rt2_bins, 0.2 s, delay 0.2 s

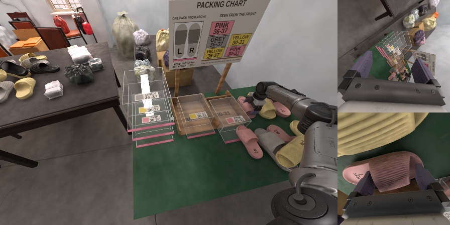R 321 -808 38, 0 0 -100, -82 57 0, 94. L 505 168 654, 55 -33 -76, 30 -77 56, 94. Base. Head -36 52. Camera 221 -44 659, 50 -36 -79, -59 -81 0

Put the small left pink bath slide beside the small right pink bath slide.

0 128 128 128 128 128 128 145 128 128 128 128 128 128 0 128 128 128 128 128
